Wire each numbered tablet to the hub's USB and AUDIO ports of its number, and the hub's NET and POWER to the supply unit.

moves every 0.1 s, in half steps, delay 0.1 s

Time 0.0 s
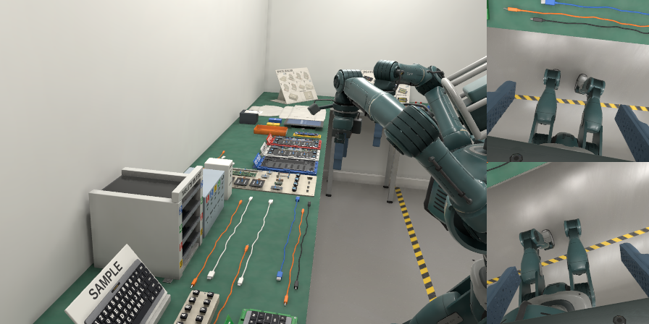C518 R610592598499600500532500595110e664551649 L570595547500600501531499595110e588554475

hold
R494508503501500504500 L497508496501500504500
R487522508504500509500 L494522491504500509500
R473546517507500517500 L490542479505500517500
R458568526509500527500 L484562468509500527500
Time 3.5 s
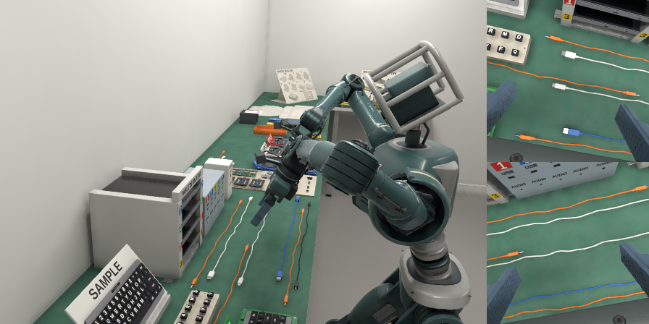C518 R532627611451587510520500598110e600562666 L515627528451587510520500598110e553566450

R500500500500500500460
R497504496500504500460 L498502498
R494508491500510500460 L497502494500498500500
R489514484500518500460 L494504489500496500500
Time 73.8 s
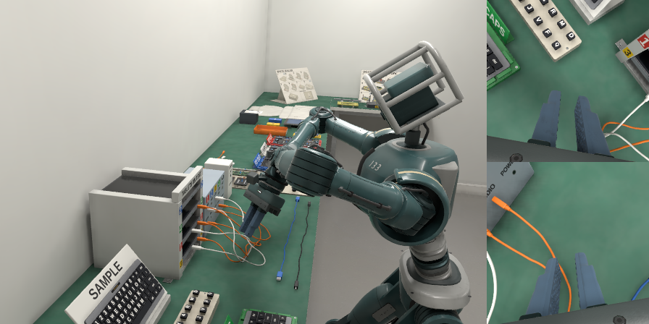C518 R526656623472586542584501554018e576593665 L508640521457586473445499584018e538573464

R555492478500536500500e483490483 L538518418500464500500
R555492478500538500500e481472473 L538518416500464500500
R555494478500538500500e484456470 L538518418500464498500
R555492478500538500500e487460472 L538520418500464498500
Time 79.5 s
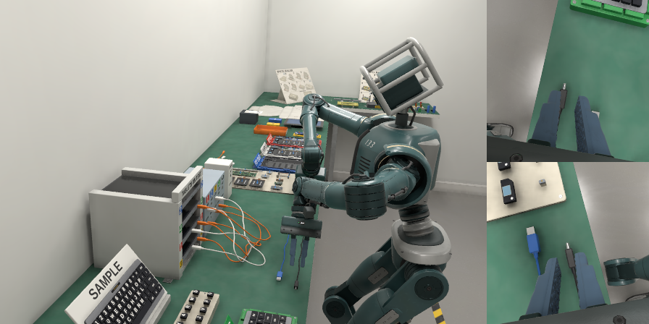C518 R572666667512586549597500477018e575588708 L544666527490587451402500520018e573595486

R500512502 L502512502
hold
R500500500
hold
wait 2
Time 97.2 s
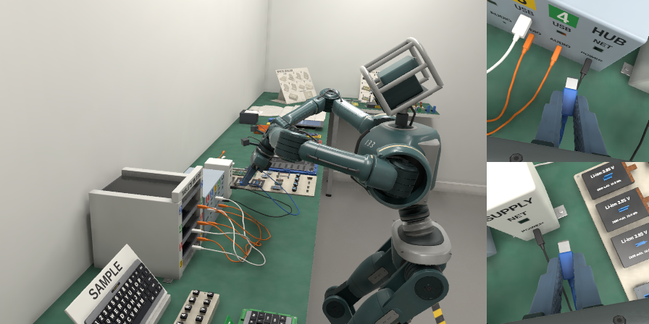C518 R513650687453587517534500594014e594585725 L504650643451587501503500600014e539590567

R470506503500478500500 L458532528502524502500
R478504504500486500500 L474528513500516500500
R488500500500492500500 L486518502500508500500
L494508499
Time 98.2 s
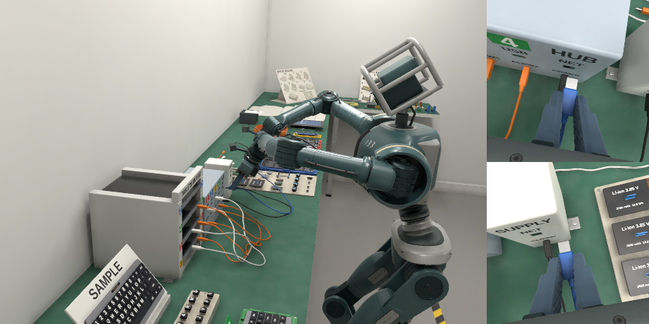C518 R506651688451587510520500598014e592587725 L496657648452587510520500598014e539597570

R487518472498498502500 L495502495
R481522465499498504500 L491502496501500504500
R480520467e472502479 L489500496501500504500
R480512481500500502500e478498482 L487500498
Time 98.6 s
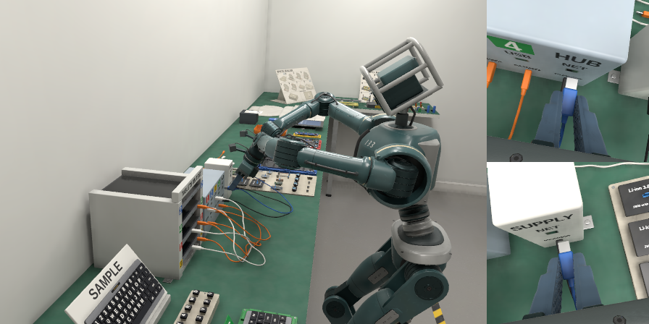C518 R503655682450586509519501598014e588588722 L495657647450586510520500598014e539597570

R483504495 L486500501
R482500501 L485500505500500502500
R480498504 L483500505
R476500504500500502500 L478500504
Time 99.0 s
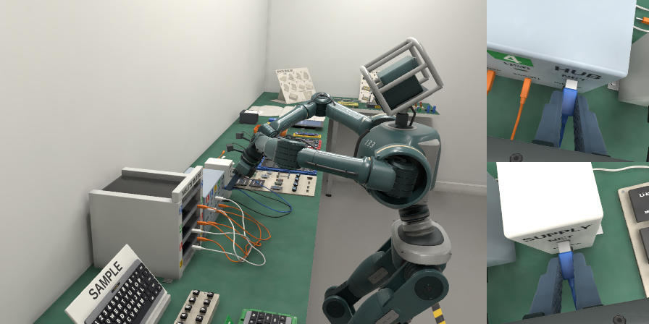C518 R499656681449586509519501598014e585588719 L492657647449585510519500598014e539597570

R473502507 L472500505
R471502507 L470500505
R467502508 L469500508
L470502505503502506500
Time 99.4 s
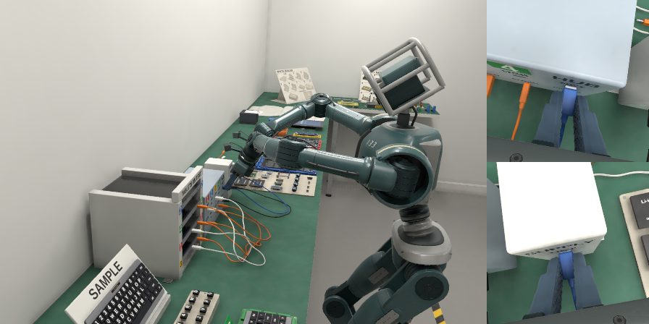C518 R497656681450586509519501598014e583589718 L490657648450586509519500598014e539598572

L477502506
R487502504 L488500502503500504500
R498502500498498502500 L500500500
R500502500 L502500500
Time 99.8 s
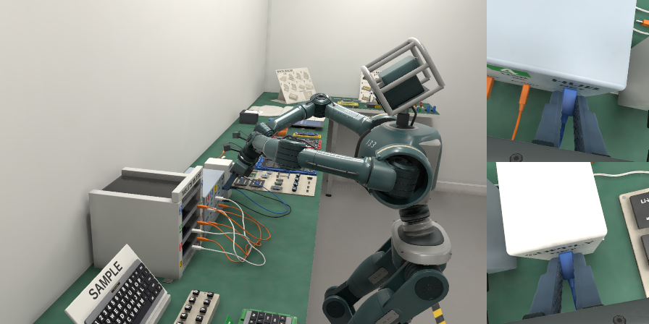C518 R497656681450586509519501598014e583589717 L490657648450586510520500598014e539598572

hold
L500500500500500500500
hold
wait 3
R500502500500500500510 L500500500500500500510
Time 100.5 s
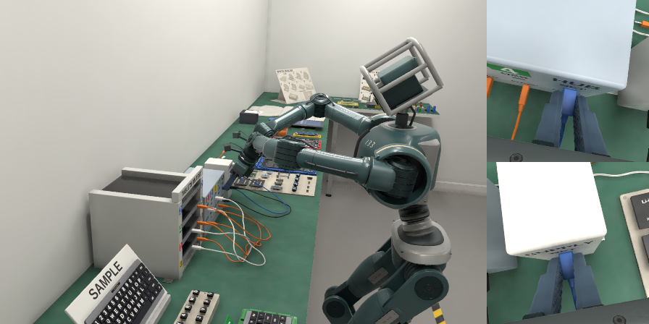C518 R497656681449586509519501598014e583589718 L490657648449586511520500598014e539598571

hold
hold
hold
R502496502 L502496500
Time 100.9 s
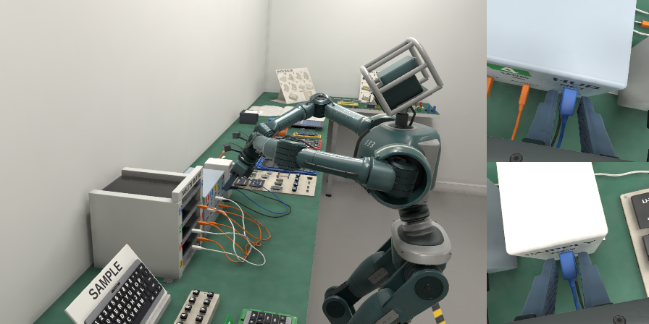C518 R497656681449586509519501598024e583589718 L490657648449586511520500598024e539598571

R508488499 L506490499
R520476498500504500516 L515482495500500500516
R536468498500510500500 L528474489
R553464499502516500500 L544466482
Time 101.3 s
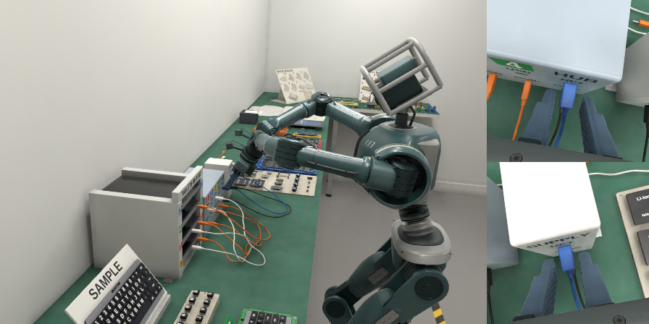C518 R500652681450586510521501598030e585588719 L492654647449586511520500598033e539596570

R567464500502526500500 L559460477
R577466500500532498500e531468513 L570462471
R582468502500534498500e528470509 L577464466500500498500
R584470501500536498500e525472506 L581466465
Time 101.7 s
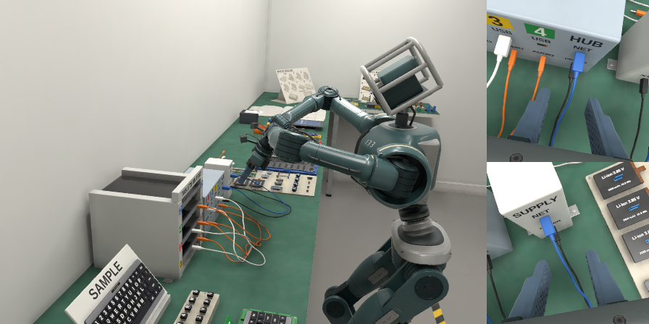C518 R515645681453586519540501592040e591582722 L506646642449585511520499598040e539589563

R584472501500538498500 L583468465498498498500
R580474502500536498500 L577470466
R571476501500532498500 L566474472
R555482500502526498500 L549480479499500496500
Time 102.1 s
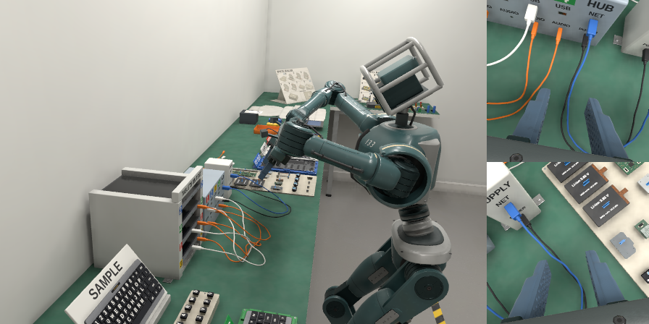C518 R533638681460586531563501578040e597576724 L523639635450586510520500598040e540582556

R537488502502518498500 L532486486
R520494500500510498500 L517494491
L508498497
hold
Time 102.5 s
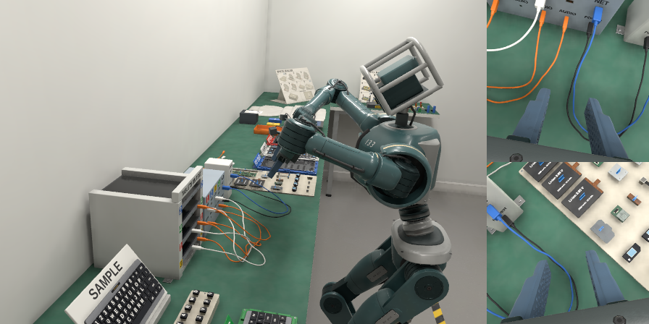C518 R540636682465587536572500570040e599574724 L530636632451587510520500598040e540579554

R500500500
hold
hold
B500498502
B499494505
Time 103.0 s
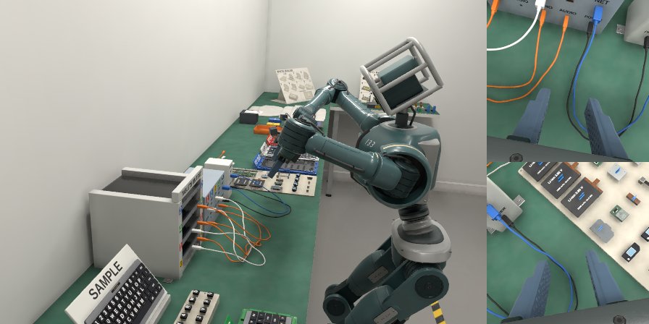C518 R540636682465587536572500570040e599574724 L530636632451587510520500598040e540579554

B498491507
B497489509
B496487512
B495485514
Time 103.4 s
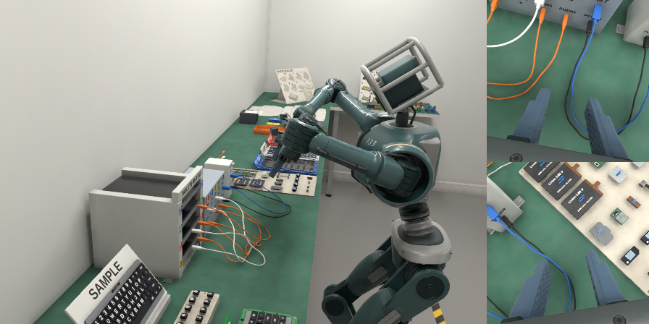C518 R540636683464587535570500572040e598574727 L531636633451587509517500598040e543579555

R500500500 B494482516
B494479518
B493477520
B493475522
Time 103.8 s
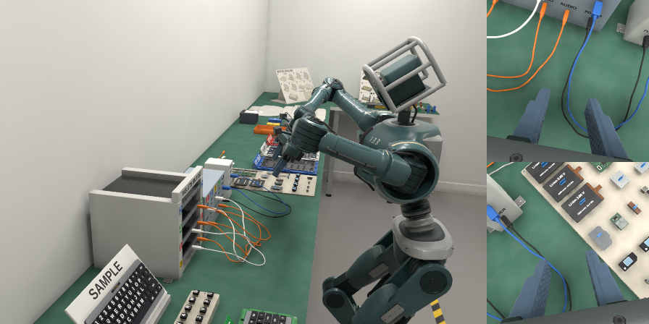C518 R540636686462587533566500575040e595574732 L534636635451587506512499599040e549579558

B492473524
B491471526
B491469527
B491467528
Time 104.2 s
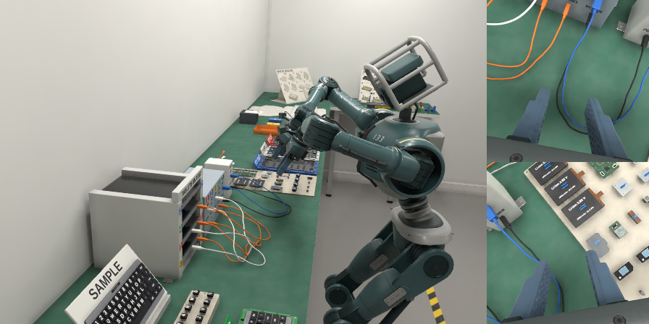C518 R540636690460587530560500580040e592574739 L538636639450587503505499600040e559579562

B490466530
B490465531
B490463532
B489462533
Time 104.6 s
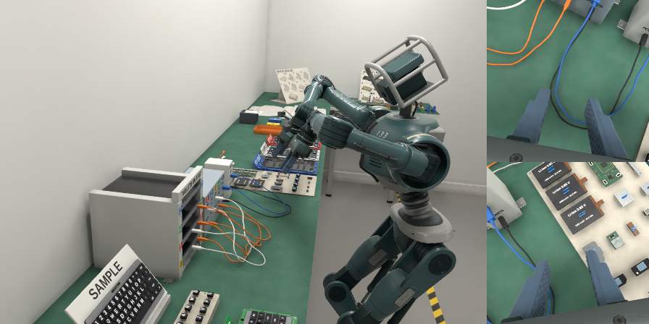C518 R540636694457587526552500585040e587574749 L542636644450587498495499600040e570579569

B489462533
B489461534
B489460534
B489460534
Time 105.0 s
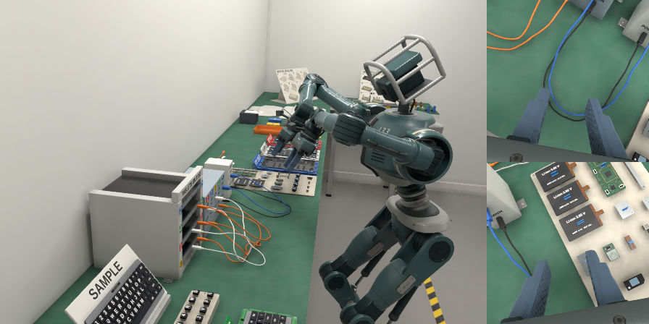C518 R538636700455587521543500590040e580574759 L546636650451587493485499599040e581579579

B489461535
B489461535
B489461534
B489461533
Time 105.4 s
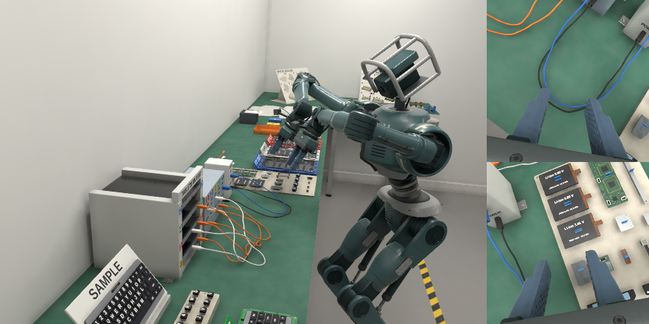C518 R537636705453587517533500594040e572574768 L550636656452587488474499597040e592579589

B489462533
B490463533
B490464532
B490465530
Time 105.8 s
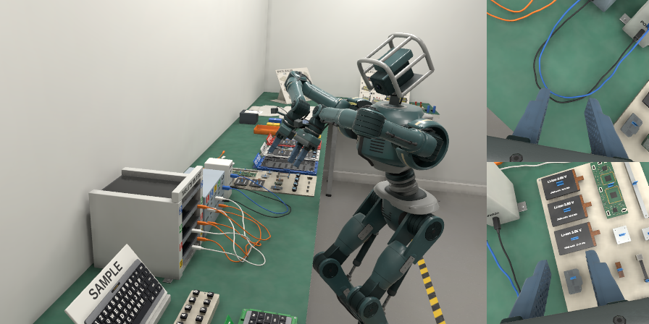C518 R535636710451587512524500597040e563574776 L552636663453587483465499594040e602579601

B490467529
B491469527
B492470526
B492472525
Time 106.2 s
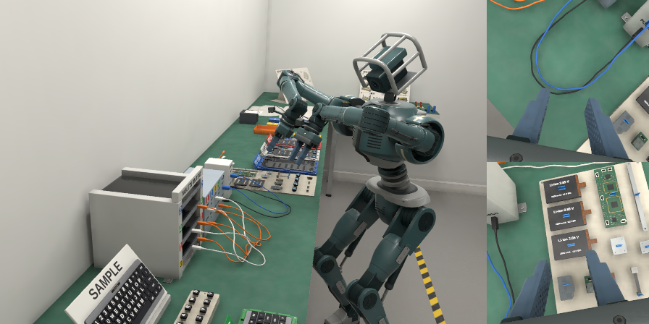C518 R532636715451587507515500599040e554574783 L554636669455587479457499590040e609579612

B492474523
B493476521
B494478519
B494481517
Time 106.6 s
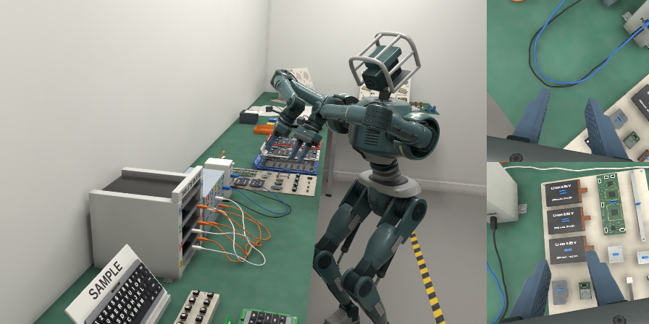C518 R530636718450587504508500600040e547574788 L555636673457587476451500587040e614579620

B495483515
B496486512
B496488510
B497491508
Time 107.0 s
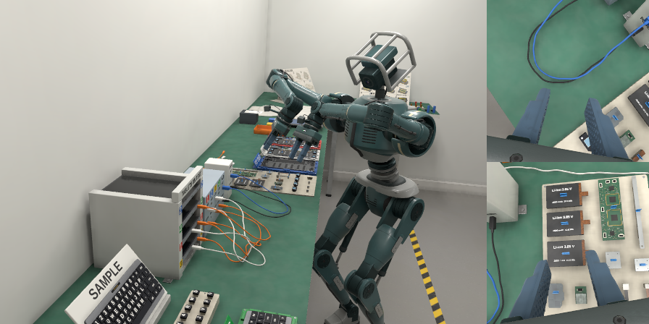C518 R529636720450587502504500600040e542574790 L556636676458587474447500585040e617579626

B498494506
B499496503
hold
hold
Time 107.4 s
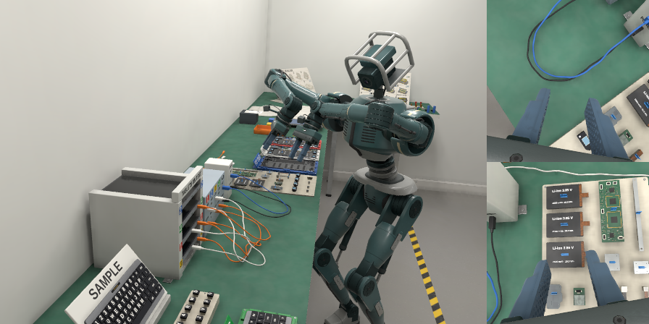C518 R528636720450587501502500600040e541574791 L556636678458587473446500584040e618579629

hold
R496502509500504500475 L503500495
R488502524500510500500 L507500493500498500510
R480504544500518500500 L510498486
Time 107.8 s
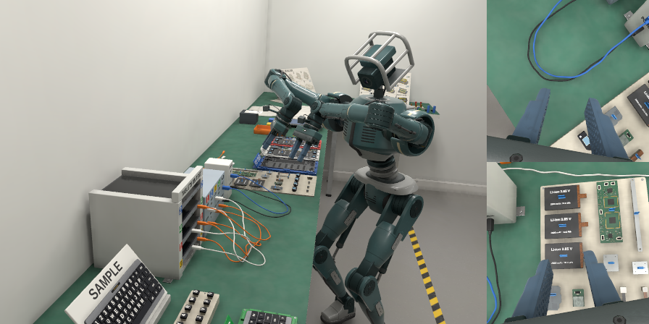C518 R528636722450587502505500600031e541575792 L556636677458587473445499584040e618579629

R472506560500526500500 L515498479500496500500
R467510575500532500500 L521498470500496500500
R463510586500536500500 L526496465500496500500
R459510589500536500500e518524556 L531496458500494500500
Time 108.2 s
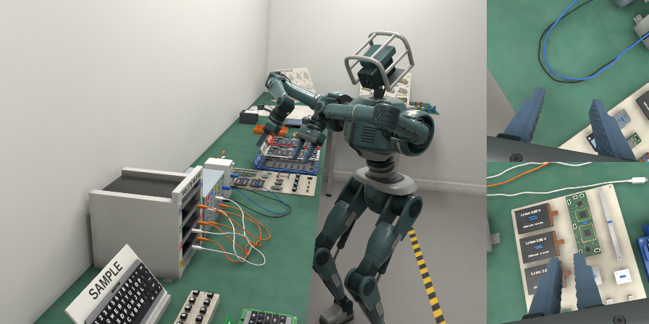C518 R521638736452587512525500597015e542579801 L560636672459587472443499582050e622579625

R459510589502536502500 L534496453500492500500
R461510586502538502500 L538496451500492500500
R461510586500538500500 L538496451500492498500
R461510586500536500500 L538496451498492498500
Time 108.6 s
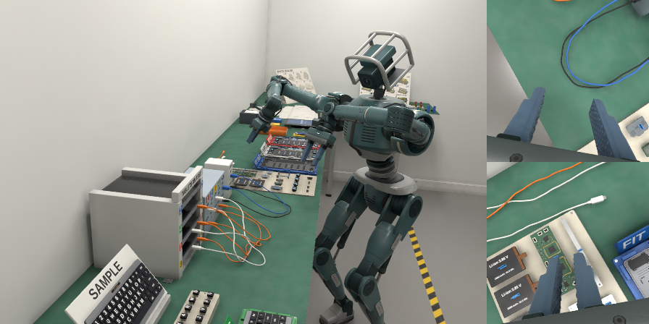C518 R512640755457587525552500586015e546585814 L568635661460587470439499579050e631579618

R461510588502536502500 L536496451498492500500
R463510588502538500500 L537496449500492500500
R463510586500538500500 L537496449500492500500
R463510586500536502500e516518521 L537496449500492500500
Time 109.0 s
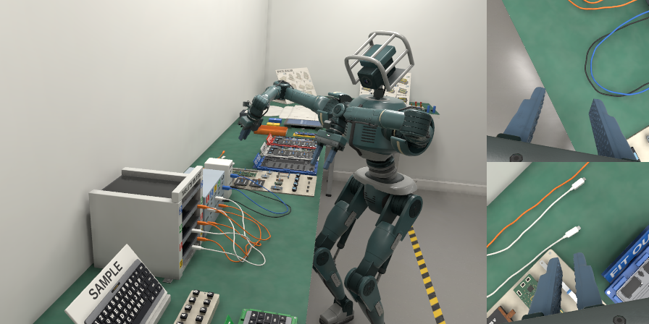C518 R503643775467587536574500568015e550592823 L576634650462587468434499575050e643580611

R463510586502536502500 L538496451500492498500
R462510584502536500500 L538496451500492498500
R462514584500538500500 L536496449500492500500e560506485
R465522579500538502500 L536496449500492500500
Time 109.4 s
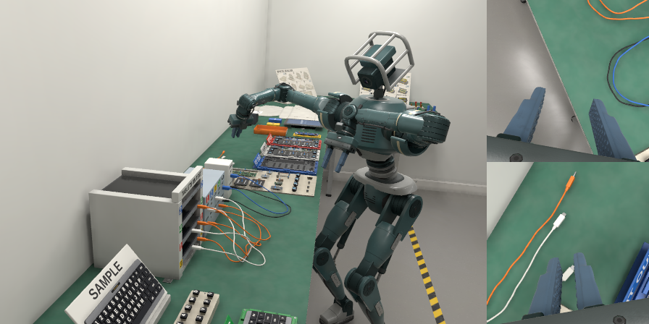C518 R495645794478587545590500544015e553596827 L585633639464587465430500571050e656583606

R467532577502536502500 L538494451500492500500
R468542573502536502500 L538496451500492498500
R470550568500536502500e488516490 L536496453500492498500
R469554566500536502500 L533496457498492500500
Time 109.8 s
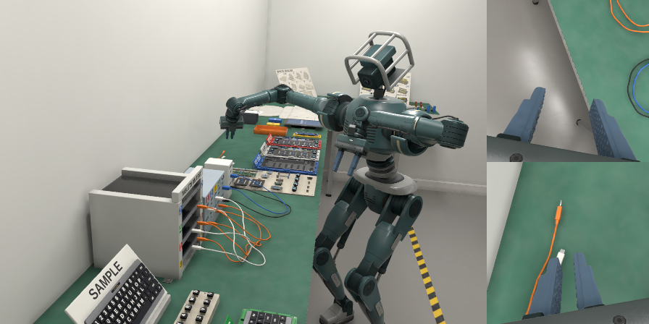C518 R487653810492587549599500517015e553597827 L593632628467587463426500567050e670586603

R471556564500534500500 L528496462498494500500
R474550558500532502500 L521498470500496500500
R476542549500528502500 L516498475500496500500
R482530534500518502500 L511498484500496500500
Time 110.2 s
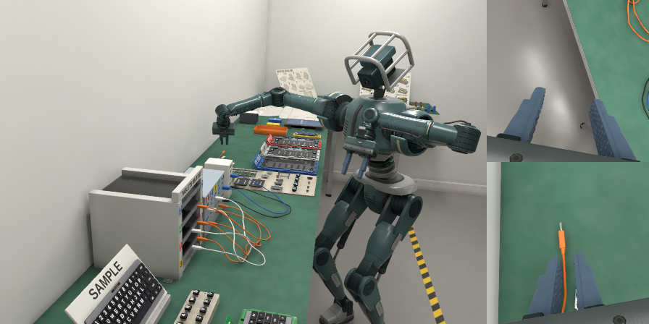C518 R481665824505586550600500491015e548600822 L599631621468587462423500564050e680589603

R489520520500510502500 L508498490
R496508509500506500500 L505500495
R498502502
hold
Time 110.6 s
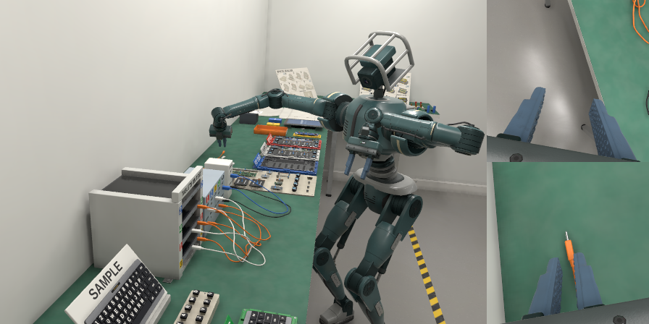C518 R479668828509586549598500483015e545602817 L601631619468587461422500563050e683590603

hold
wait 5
R503508508
R505518515
R506528521
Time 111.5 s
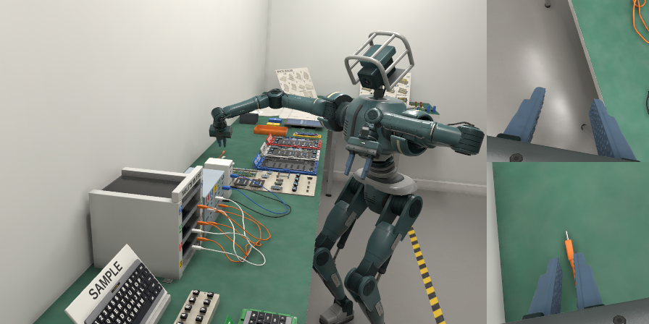C518 R479669829509587549599500483015e545602818 L601631619468587461422500563050e683590603

R506534521
R505532515
R503528508
R500522502
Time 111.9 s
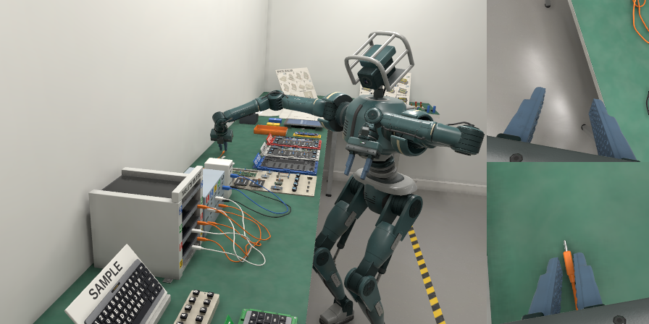C518 R480676833509586549599500483015e546604818 L601631619468587461422500563050e683590603

R498514500
R500506498
hold
hold
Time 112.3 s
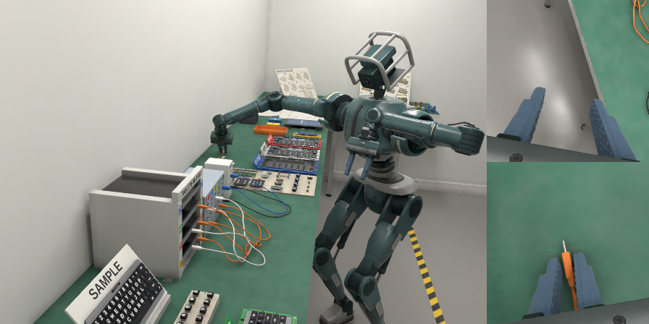C518 R481679833508586550598500483015e545605818 L601631619468587461422500563050e683590603

R500504500498500500485 L500500500
hold
hold
hold
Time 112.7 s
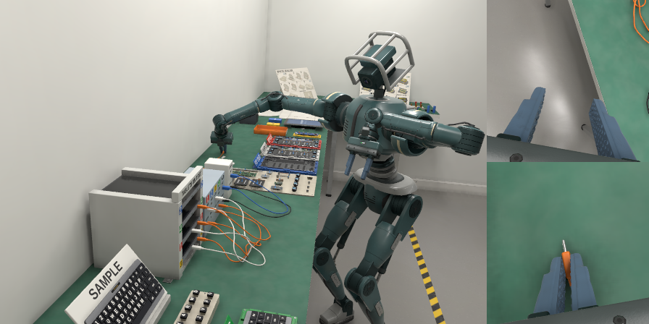C518 R481679833508587549598500483008e545605818 L601631619468587461422500563050e683591603

R500502498
R500496498500498500500
R497486496502496500500
R495474495502496502500
R492462491503494504500
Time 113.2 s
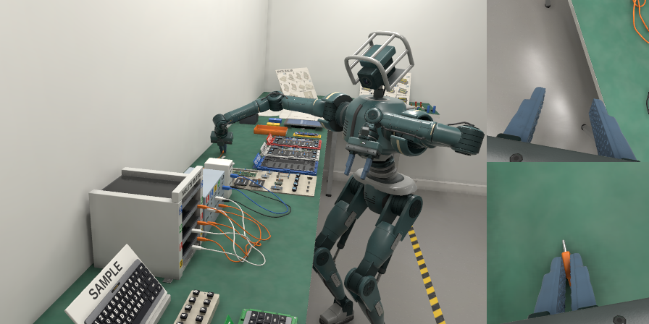C518 R480677833508586550599500484008e545605818 L601631619468587461422500563050e683591603

R492450489505492503500
R489440486507488503500
R487430482507486503500
R484418480507486505500
